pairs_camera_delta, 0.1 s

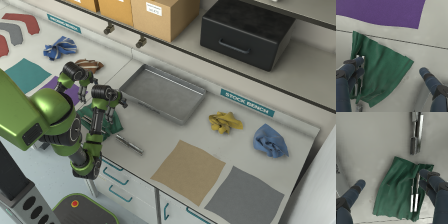R -265 7 1732, 1 64 77, -55 64 -53, 107, tips 0 -63 145, 12 62 147, -12 61 146. L -432 -104 1827, 0 64 77, 48 -67 56, 111, tips 0 65 146, 12 -63 147, -12 -63 147. Base. Camera 1437, -1 -64 -77

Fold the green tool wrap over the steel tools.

R: position x=-4 y=+7 z=+3 rotation rx=+0.0 ry=+3.5 rz=+4.3 grip=-21 thumb thumb_x=+0 thumb_y=+13 thumb_z=+0 index index_x=+0 index_y=-11 index_z=+0 middle middle_x=+0 middle_y=-13 middle_z=+0 | L: position x=+8 y=-1 z=+7 rotation rx=-0.1 ry=+0.3 rz=-0.2 grip=-19 thumb thumb_x=+0 thumb_y=-11 thumb_z=+0 index index_x=+0 index_y=+11 index_z=+0 middle middle_x=+0 middle_y=+12 middle_z=+0 | base forward=+0 left=+0 turn_left=+0.0
